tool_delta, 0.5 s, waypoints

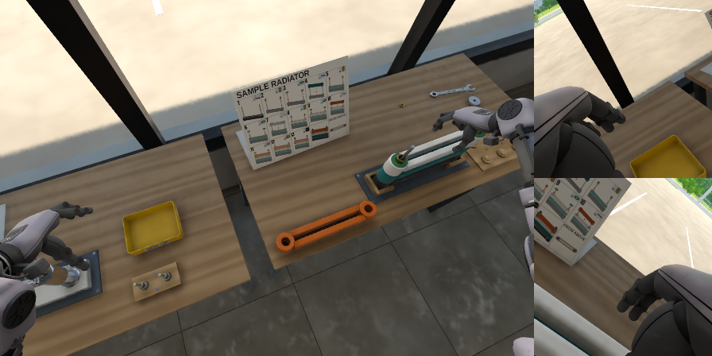R 550 656 456, 0 100 0, -38 0 92, 68, tips 15 6 124, 24 88 125, 5 89 125, -11 40 66, -27 38 60. L -382 538 123, 19 98 6, 30 0 -95, 96, tips 15 12 123, 26 -105 124, 5 -106 125, -16 -106 122, -40 -102 103. Base. Head -17 64. Camera 874, 0 90 44, 100 0 0

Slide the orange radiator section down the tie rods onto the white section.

R503498570500500500501t500500500i500500500m500499500r500500501l500500500 L500500500 B500500500 E500500
